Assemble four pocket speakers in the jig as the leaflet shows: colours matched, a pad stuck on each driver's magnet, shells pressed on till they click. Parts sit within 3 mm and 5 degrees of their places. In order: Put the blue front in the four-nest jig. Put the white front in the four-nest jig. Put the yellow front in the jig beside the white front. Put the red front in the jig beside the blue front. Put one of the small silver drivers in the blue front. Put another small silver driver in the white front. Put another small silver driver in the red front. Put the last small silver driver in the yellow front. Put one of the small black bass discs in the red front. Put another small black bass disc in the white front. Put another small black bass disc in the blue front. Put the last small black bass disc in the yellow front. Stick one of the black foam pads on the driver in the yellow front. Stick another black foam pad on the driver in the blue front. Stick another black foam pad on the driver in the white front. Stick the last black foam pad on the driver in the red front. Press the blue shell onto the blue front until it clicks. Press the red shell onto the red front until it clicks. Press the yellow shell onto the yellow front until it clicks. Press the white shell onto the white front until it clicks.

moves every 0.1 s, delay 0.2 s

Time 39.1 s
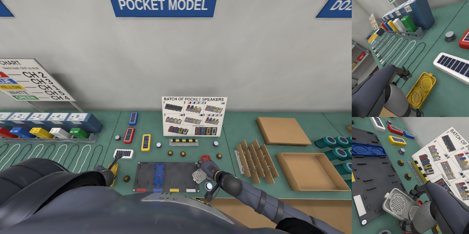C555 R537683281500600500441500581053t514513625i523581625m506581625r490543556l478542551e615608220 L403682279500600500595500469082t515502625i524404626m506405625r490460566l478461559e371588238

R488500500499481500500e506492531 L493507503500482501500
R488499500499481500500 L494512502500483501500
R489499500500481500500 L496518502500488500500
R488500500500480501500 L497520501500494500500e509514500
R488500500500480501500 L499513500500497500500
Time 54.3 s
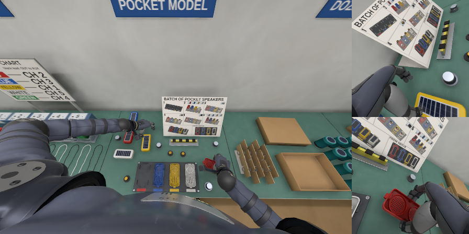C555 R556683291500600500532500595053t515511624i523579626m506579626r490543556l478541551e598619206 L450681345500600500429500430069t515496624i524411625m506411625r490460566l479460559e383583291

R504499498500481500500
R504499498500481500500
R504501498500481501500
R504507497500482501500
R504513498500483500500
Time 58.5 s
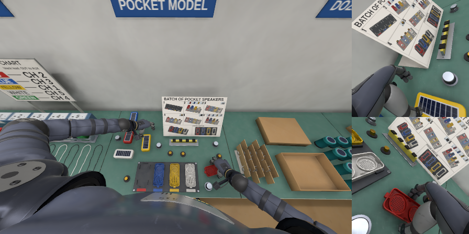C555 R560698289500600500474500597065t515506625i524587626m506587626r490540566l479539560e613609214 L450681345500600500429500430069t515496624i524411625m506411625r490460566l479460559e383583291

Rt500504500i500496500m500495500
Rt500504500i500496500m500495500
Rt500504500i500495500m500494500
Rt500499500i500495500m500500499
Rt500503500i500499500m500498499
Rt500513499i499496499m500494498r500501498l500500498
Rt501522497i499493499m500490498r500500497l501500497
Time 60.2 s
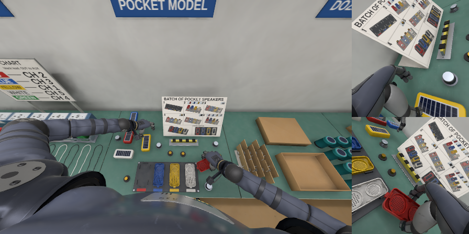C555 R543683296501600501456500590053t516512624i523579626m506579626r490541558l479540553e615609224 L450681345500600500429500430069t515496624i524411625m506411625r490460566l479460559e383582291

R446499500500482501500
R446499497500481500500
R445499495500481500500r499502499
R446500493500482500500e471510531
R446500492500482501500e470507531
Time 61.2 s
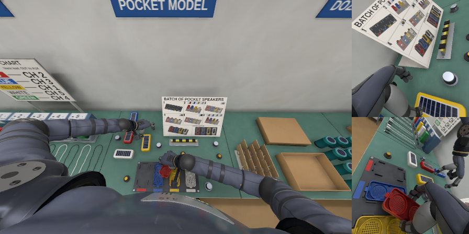C555 R481683290500600501407500538053t516512624i523579626m506579626r490543556l478541551e579622259 L450681345500600500429500430069t515496624i524411625m506411625r490460566l479460559e383583291

R448501486499482501500
R450504486500483501500
R454508487500485500500e453500504
R468514491500489500500e463506491
R483518495500494501500e477508485
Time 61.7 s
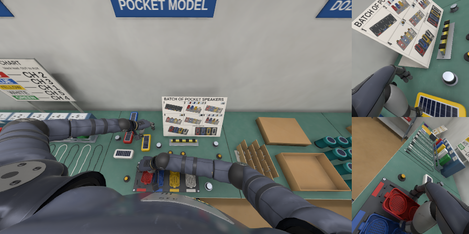C555 R454685283501600500400501506053t516512624i523579626m506579626r490543556l478541551e554622268 L450681345500600500429500430069t515496624i524411625m506411625r490460566l479460559e383583291

R495513498
hold
R501500500
Rt500523497i500489499m499488497
hold
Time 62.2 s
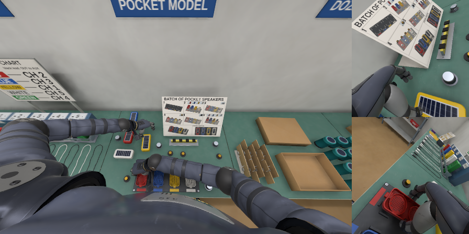C555 R449690282500600500400500501053t516512624i523579626m506579626r490543556l478541551e548623264 L450681345500600500429500430069t515496624i524411625m506411625r490460566l479460559e383582291

hold
R500504500500499500500
R499508500500498500500
R499509500
R499507500500499500500e497497505
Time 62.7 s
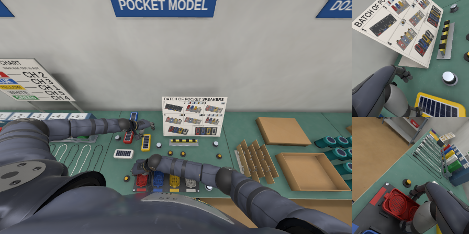C555 R449692281500600500400500499053t515512625i524579626m506579626r490543556l478541551e547623264 L450681345500600500429500430069t515496624i524411625m506411625r490460566l479460559e383582291

R500506500e498496507
R500504501e499496507
R501504500e499497506
R501504500e499497505
Re499498503
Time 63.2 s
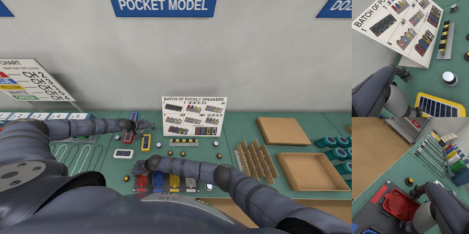C555 R449695282500600500400500499053t515511625i524579626m506579625r490543556l478541551e546622266 L450681345500600500429500430069t515496624i524411625m506411625r490460566l479460559e383582291

hold
hold
R500500500t500512499i500495500m500494499 Lt500494500i500505500m500505500
R500499500t500499500i500499500m500499500e500503496
R500498499t500498500i500501500m500501500 Li500505500m500505500
R500495499t500498500i500503500m500503500 Lt500495500i500505500m500505500
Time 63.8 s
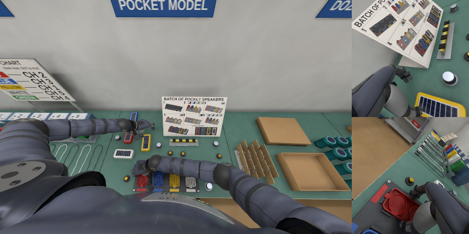C555 R449695282500600500400500499054t515510625i524580626m506579626r490543556l478541551e546622267 L450681345500600500429500430061t515491624i524415625m506415625r490460566l479460559e383582291

R501486500t500497500i500504500m500504500e505501498 Lt500494500i500503500m500503500
R505477502t500494500i500508500m500508500r500499502l500499501e510500500 Lt500498500i500502500m500502500
R518474507t500496500r501496503l501498505 Lt500495500i500503500m500503500
R533477514r500499505l500499504 Lt500501500i500501500m500501500
R545486519r500499504l500499503
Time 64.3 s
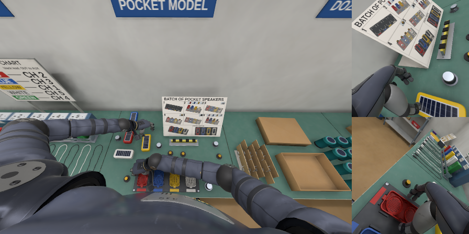C555 R452687283500600500400500499068t515504625i524588626m506587626r490541557l478540552e552622267 L450681345500600500429500430051t515486624i524420625m506420625r490460566l479460559e383583291

R550495520t500501500r500501505l500499504 L502500499i500499500m500499500
R551499520l501499504 L507501493
R550500521r500501503 L514502486
R550500520r500500502 L523503478
R550500520500501499500l500500501 L529504474
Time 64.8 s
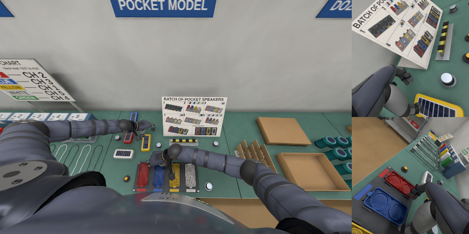C555 R478683293500600500400500499069t515505625i524589626m506588626r490541564l479539559e575617270 L453681342500600500429500430052t515487624i524420625m506420625r490460566l479460559e383585289

R550500521r500499501 L531508472
R551501521r500499501 L529512474
R550500520 L520516482
R548500519 L511517490
R539500517 L504511496
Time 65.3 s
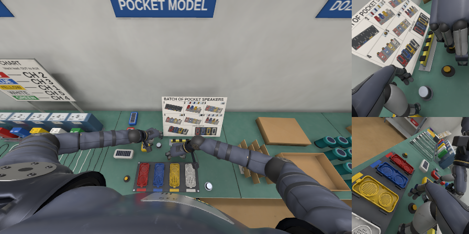C555 R502683304501600500400501499069t515505625i524589626m506588626r490540566l478539560e590611270 L467685330500600500429500430052t515487624i524420625m506420625r490460566l479460559e386595285

R528500512
R515500506
hold
R500500500500500500500
hold
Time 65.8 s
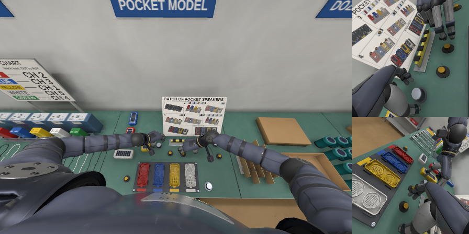C555 R518683310500600500400500499069t515505625i524589626m506588626r490540566l478539560e600606268 L469689328500600500429500430052t515487624i524420625m506420625r490460566l479460559e389599283

R501500500t500503500i500498500m500496500 L500501500t500496500i500504500m500504500
R511500504t500504500i500492500m500495500 L500506500501500501500t500495500i500505500m500505500
R523500509m500495500 L499512500t500495500i500505500m500505500
R536500515t500504500i500497500m500495500e513491498 L499513500t500496500i500505500m500505500
R544500518i500498500e515490497 L500510500t500496500i500505500m500505500
R549500520t500504500e513491496 L501506500t500496500i500505500m500505500
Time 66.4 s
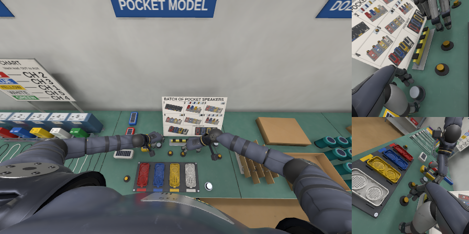C555 R525683313500600500400500499059t515508625i524582626m506583626r490540566l478539560e602605267 L468693328499600500429500430042t515482624i524425625m506425625r490460566l479460559e390601283

R550501520t500501500e510492496 Lt500496500i500505500m500505500
R551500521500501500500t500507499i499495499m500495499r500500499l500501499 Lt500496500i500505500m500505500
R550501520t500502500i500499500m500499500r499500500l501500500 Lt500496500i500505500m500505500
R549503520i500501500m500501500 Lt500496500i500506500m500505500
R545507518t500498500r500500501l500500501 Lt500501500i500501500m500503500
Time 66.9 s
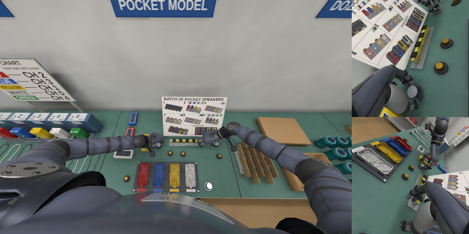C555 R551683324500600500400500500049t515514624i524578625m506578625r490540565l478539559e608600265 L469695328500600501429500430029t515477624i524433626m506433625r490460566l479460559e391602282

R532513513 Lt500493499i499504499m500503499
R518516507 Lt501484496i499507498m500506497r500500497l500500497
R507511503 Lt502478494i499509497m500508496
L499498500i499509497r500500497
L500490500t502479494i498511497m499510496r500500497l501499498
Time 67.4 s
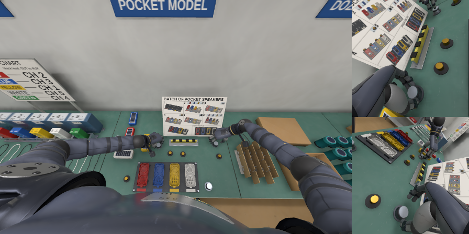C555 R569689331500600500400500500052t515513624i524580626m506580625r490540566l478539560e604602268 L469695328499600501429500430024t515475624i524435626m506435625r490460564l479460557e391602282

L501480498l501499498e492487505
L502470489r500500497l501499498e486484500
L502467477r500500497l500500498
L503476461
L504488451r500499497l500500498
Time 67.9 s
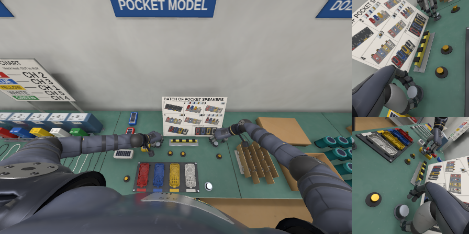C555 R569689331500600500400500500052t515513624i524580626m506580625r490540566l478539560e604602268 L469683323499600501429500429024t515474624i523435626m506436625r490460560l479459554e385596281

L504496447
L504499447
L505500447r500499499l500499499e495506477
L505501447
L504504448
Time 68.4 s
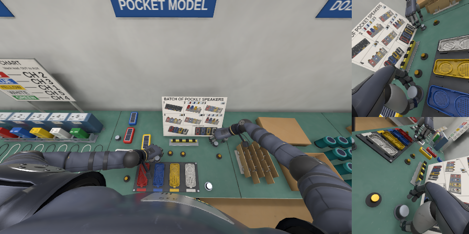C555 R569689331500600500400500500052t515513624i524580626m506580625r490540566l478539560e604601268 L471680296500600501429500429024t515474624i523435626m506436625r490459557l479459552e381599268

L504508452r499498499
L503513465
L502516480
L500511492499500500500
L500504498
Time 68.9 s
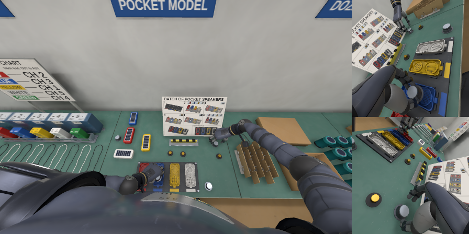C555 R569689331500600500400500500052t515513624i524580626m506580625r490540566l478539560e604602268 L473684275500600501429500429024t515474624i523435626m506436625r490457556l478458551e381603258

hold
hold
L500504500
L501509500
L501510501500500499500
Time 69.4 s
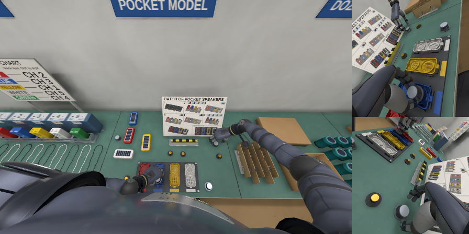C555 R569689331500600500400500500052t515513624i524580626m506580625r490540566l478539560e604601268 L473687274500600500429500429024t515474624i523435626m506436625r490457556l478458551e382604256

L500508501
L500506500
L500505500
L500504500t501479494m500509497
L500504500
